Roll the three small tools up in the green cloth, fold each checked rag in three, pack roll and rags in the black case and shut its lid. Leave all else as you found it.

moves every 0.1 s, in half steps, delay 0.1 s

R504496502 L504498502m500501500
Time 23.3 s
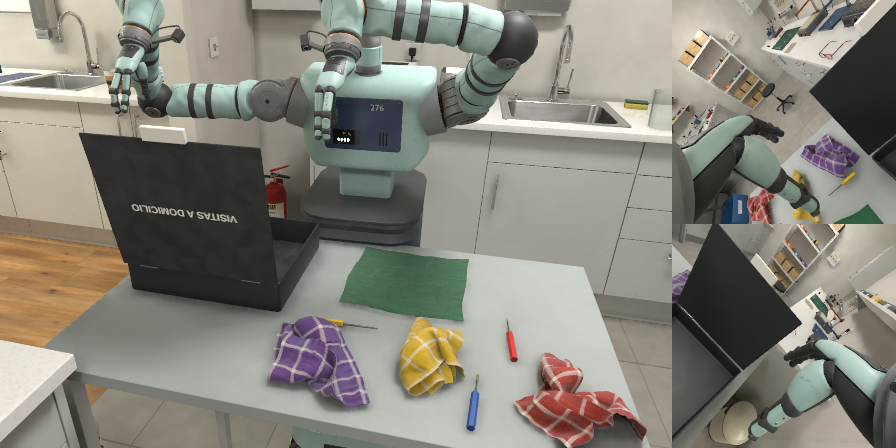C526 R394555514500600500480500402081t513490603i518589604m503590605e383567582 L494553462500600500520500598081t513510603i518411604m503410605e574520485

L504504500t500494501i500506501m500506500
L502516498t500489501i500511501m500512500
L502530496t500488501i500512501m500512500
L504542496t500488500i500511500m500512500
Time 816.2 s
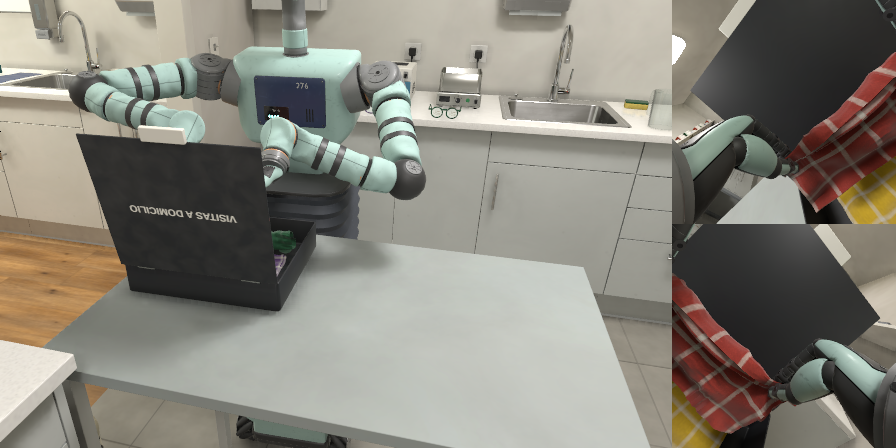C526 R410605487492592463480462410000t512529606i516542605m504542605e352559558 L457606477492592462519539590000t511469606i515456606m504456606e537596518

R495522480492500502500 L495524480492500502500
R497528484492500502500 L497528484492500502500e508496498
R499530486490500501500 L499530486492500504500
R499530490492500502500e508524494 L499530490492500504500
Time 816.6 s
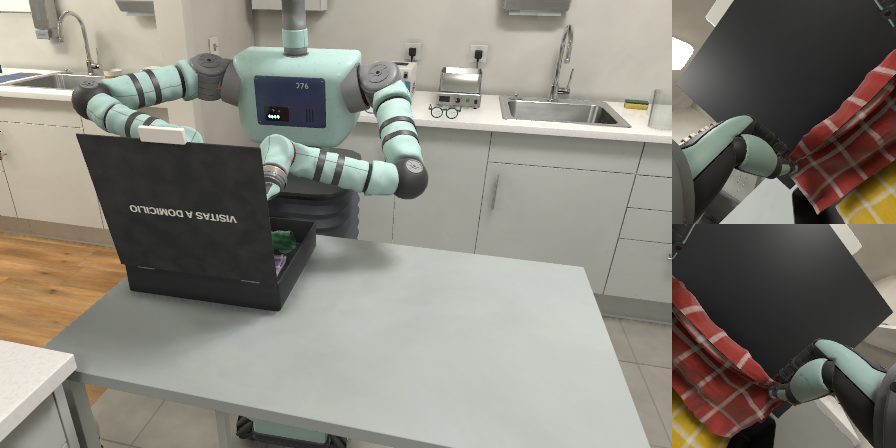C526 R409612482491590457481456412000t512529606i516542605m504542605e353565557 L456613472491590457518544588000t511469606i515456606m504456606e539596518

R500530498496500502500e506518496 L500530500
R504528508e504518498 L503530510
R505524518500500500500 L505524518
R506520526504500500500 L506518526504502500500
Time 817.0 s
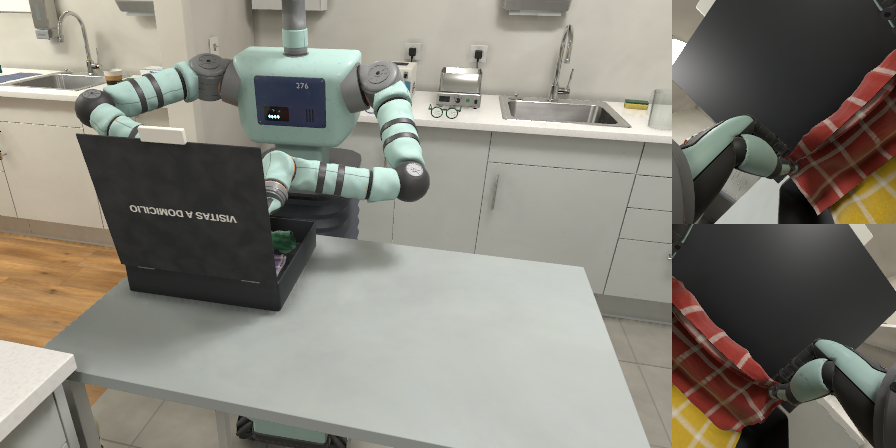C526 R409619483490589455481454413000t512529606i516542605m504542605e354569557 L456620473490589455518546587000t511469606i515456606m504456606e540599520

R508512533506500498500 L508512533506500498500
R508506537506500498500 L508506535506500498500
R508504539508500498500 L508504537508500498500e503510510
R510504537508500498500 L510504539508500498500e503510510
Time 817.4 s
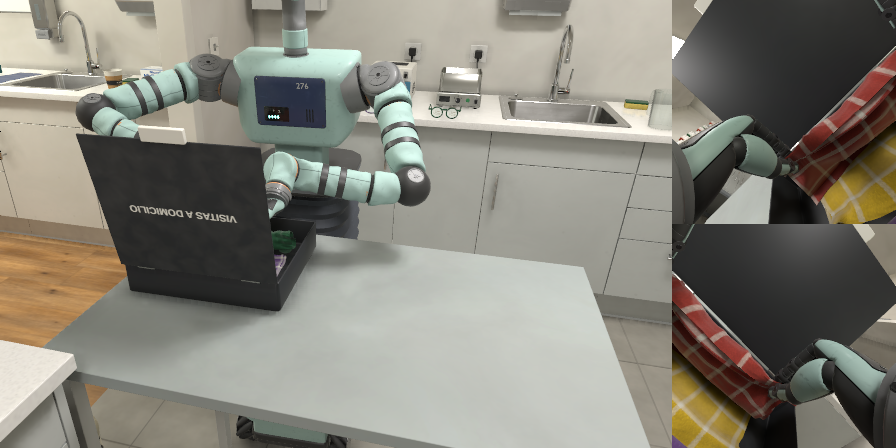C526 R410621491491591460481459411000t512529606i516542605m504542605e353570559 L458623481491591460519541589000t511469606i515456606m504456606e541603523

R510504537508500498500 L510506539508500498500e503514512
R510504537508500498500 L510506537508500496500
R510504537508500498500 L510506537508500496500
R508506537508500498500e498500502 L508506535508500498500
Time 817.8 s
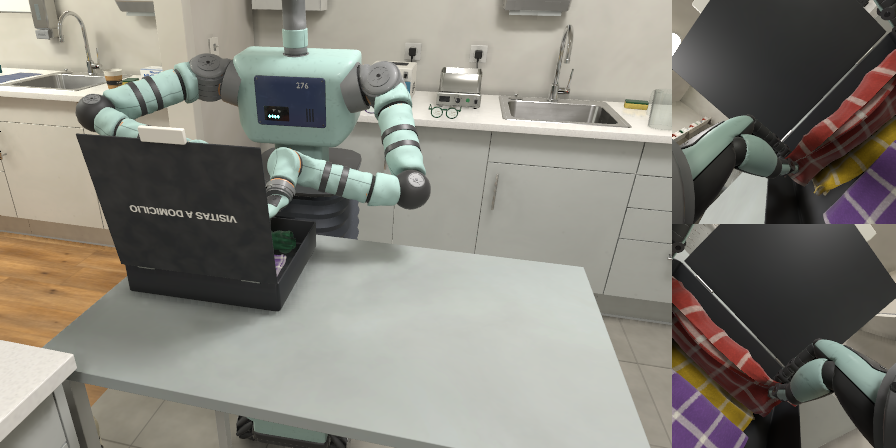C526 R412623499493594466480465408000t512529606i516542605m504542605e352571561 L460625489493594466520535591000t511469606i515456606m504456606e542606526

R508506533508500498500 L506504530508500498500
R507504524508500498500 L506502526506500498500
R505502518 L505502520506500498500
R505500514504500500500 L503502514e500500502
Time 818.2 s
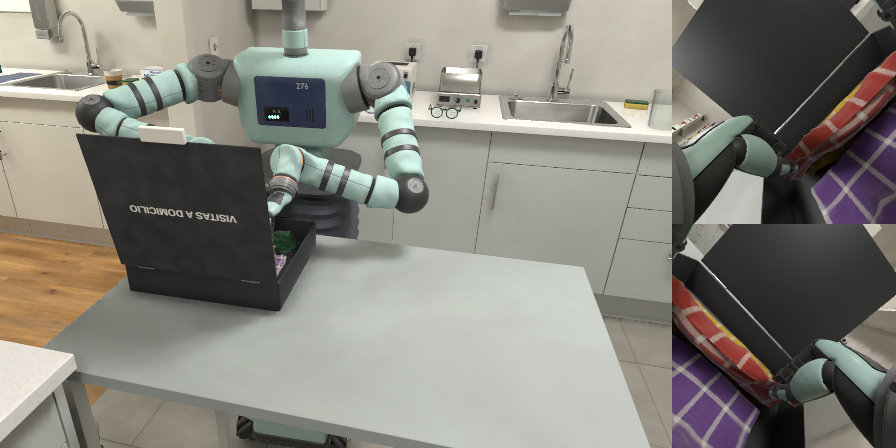C526 R413625505494595470480470407000t512529606i516542605m504542605e351572561 L461626495493595471520530593000t511469606i515456606m504456606e541610529

L504500508
R502498504
hold
hold
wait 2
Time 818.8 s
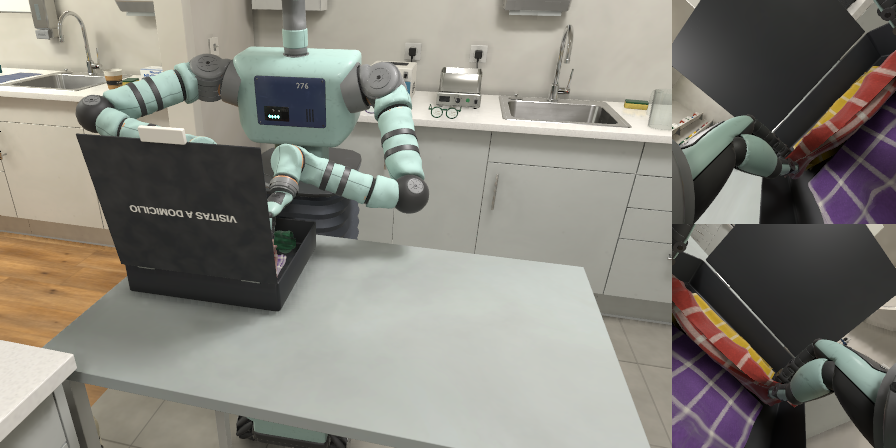C526 R414625506494596472480471406000t512529606i516542605m504542605e351572561 L461626496494596471520530593000t511469606i515456606m504456606e542610529

R502500504 L502498504502500500500
R502502508502500500500 L502502508504500500500
R503506512504500498500 L503504512504500498500
R505508514506500498500 L505506514506500498500
R505512518508500498500 L505508518508500498500
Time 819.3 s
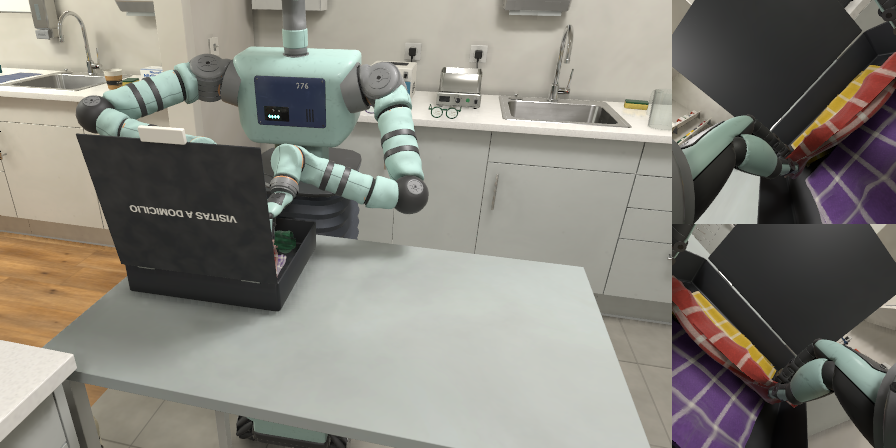C526 R414627508494596474480473406000t512529606i516542605m504542605e351573562 L462628497494596474520527594000t511469606i515456606m504456606e541611530

R505514520510500499500 L505510520508500498500
R505516520510500499500 L505512520510500499500
R505518518510500497500 L505516518510500497500
R505518516510500497500 L505518516510500497500
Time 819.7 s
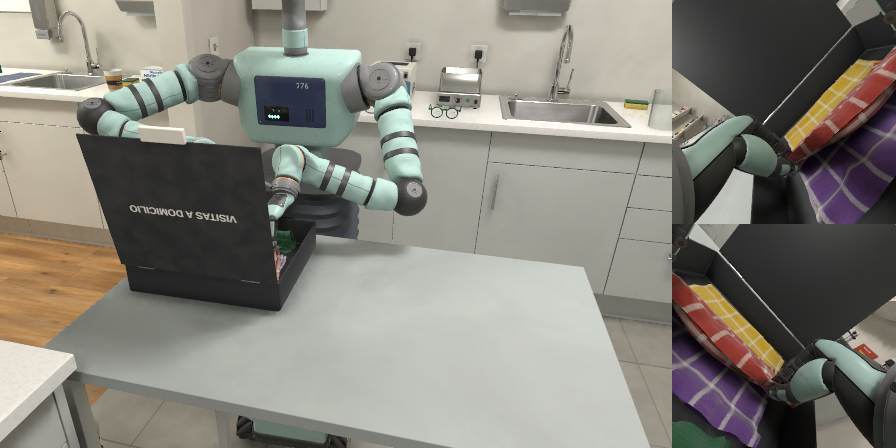C526 R415631512496598481480480404000t512529606i516542605m504542605e351574562 L462631502496598481521519596000t511469606i515456606m504456606e541614533

R505518516510500499500 L505520516510500499500
R505518512508500498500 L503518512508500498500
R504514508508500498500e502498496 L502514508508500498500e500498498
R502510504508500498500 L502510506508500498500
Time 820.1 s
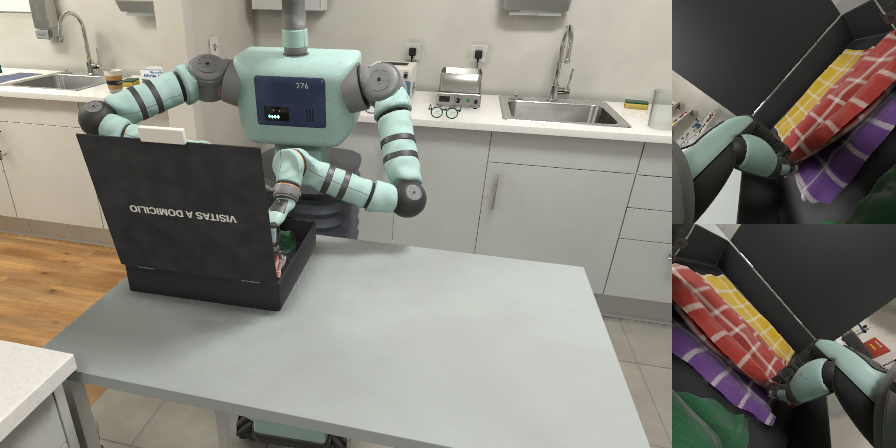C526 R416636515497599488479488403000t512529606i516542605m504542605e352575562 L463636505497599488521512597000t511469606i515456606m504456606e541615534

R502506504506500498500 L502506504
R502502504 L502502502502500500500
hold
hold
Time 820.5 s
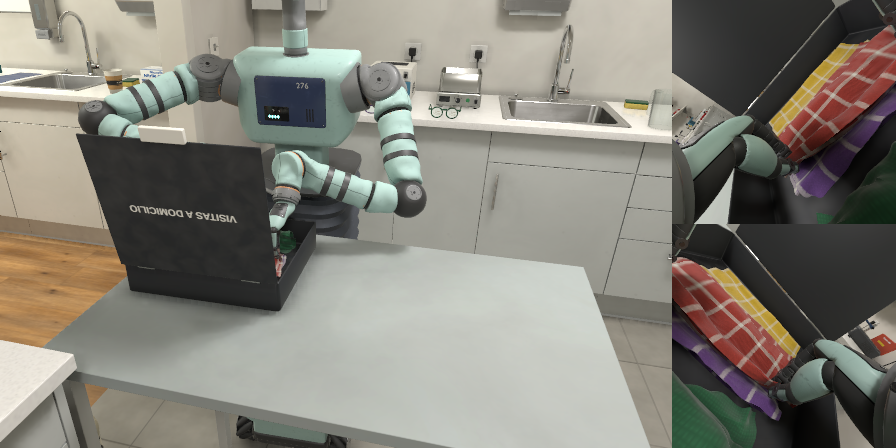C526 R416637515498600492479491403000t512529606i516542605m504542605e352575562 L463637505498600491521509597000t511469606i515456606m504456606e542615534

R502500500 L502502502
R502504500502500500500 L502506502502500500500
R500506502 L502506500
R500506502502500500500 L502504500502500500500
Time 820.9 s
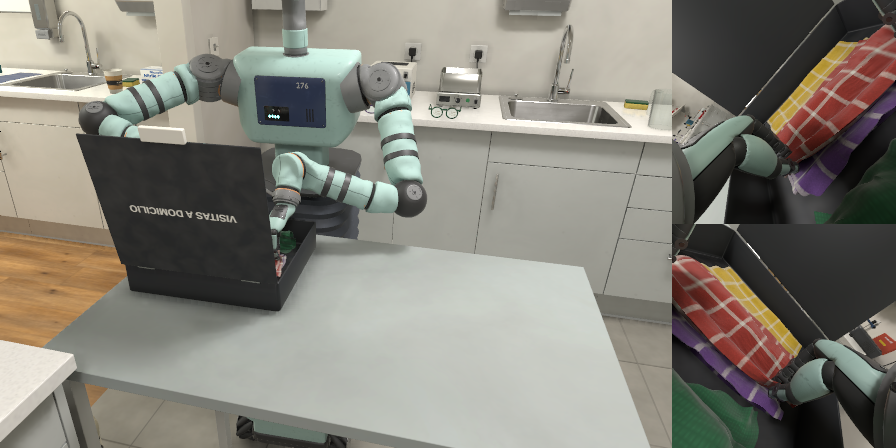C526 R416639515498600493479492402000t512529606i516542605m504542605e352576562 L463639505498600492521508597000t511469606i515456606m504456606e542615534

L500502502
hold
R502498500
hold
hold
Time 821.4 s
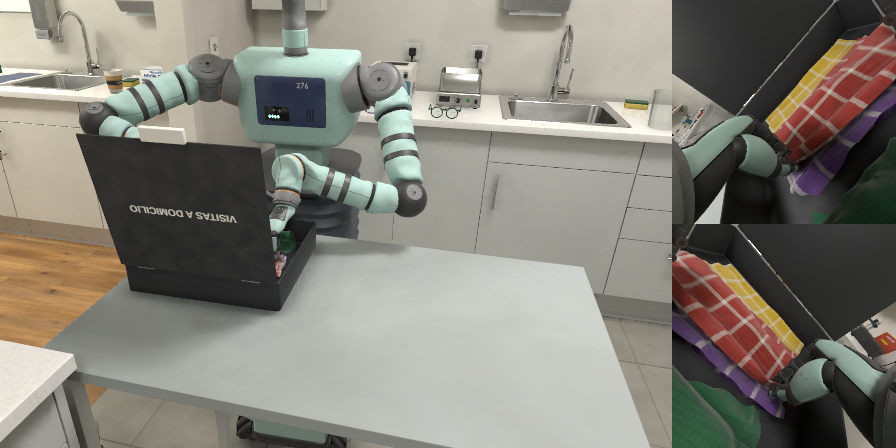C526 R416639515498600493479493402000t512529606i516542605m504542605e352576562 L463639505498600493521507598000t511469606i515456606m504457606e542615535

hold
Rt502517494i500492496m500498498 Lt503483494i502510496m500504497
R500498498t501505497i501503500m500506500 L502498500t502495497i502500499m499495499
Rt501493499i501515501m500516501 Lt501509499i502484501m499485500
R500496498t501488499i501520500m500514500 Lt500514499i501481500m500487499
Rt501487500i501517499m500513500 L500498500t500515500i500484499m500487500
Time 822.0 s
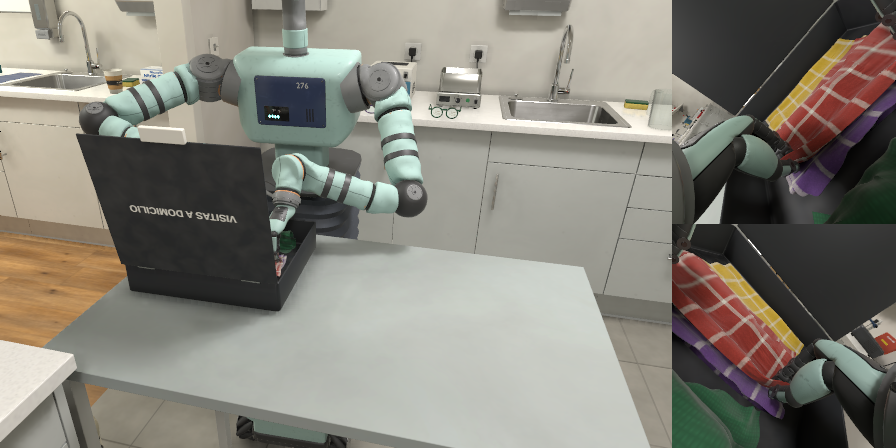C526 R415639515498600493479493402011t512527605i517549607m504552605e352576562 L463639505498600493521507598012t513472605i518448606m503447606e542615534

R500496498t500492500i500509499 Lt500508500i500494499m500493500
Rt500497500 L502496500
R502498500 L502496500m500499500
R502498498
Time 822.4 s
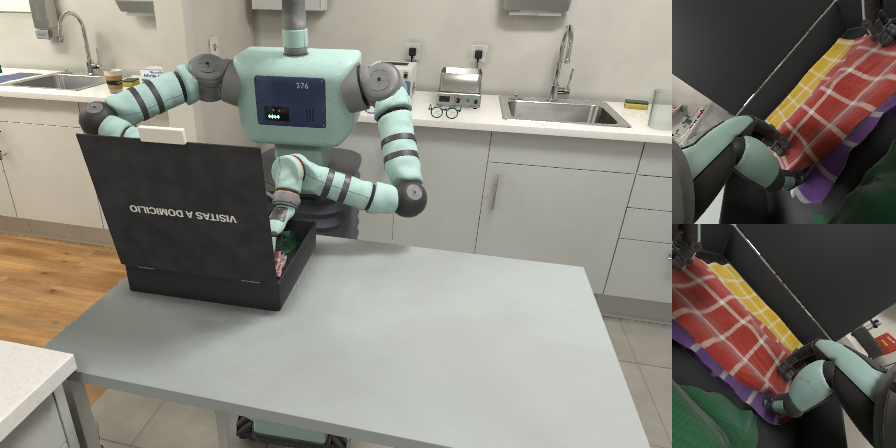C526 R415639514498600493479493402032t513517605i517562605m504562605e352576562 L463639505498600493521507598033t513483605i518438605m503438605e542615534

R500498498 L500498500
hold
L502496502
R502494502 L502494502
